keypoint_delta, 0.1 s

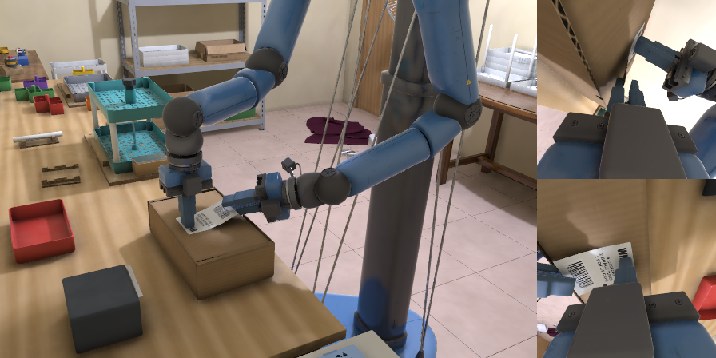R -157 523 925, 0 100 0, -87 0 -49, 0. L -72 510 971, -95 28 13, -30 -94 -17, 12. Base. Camera 617, 1 42 91, 100 -2 0

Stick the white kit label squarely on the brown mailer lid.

R500505501504500502496501497 L504500502501499501501499501 B500500500
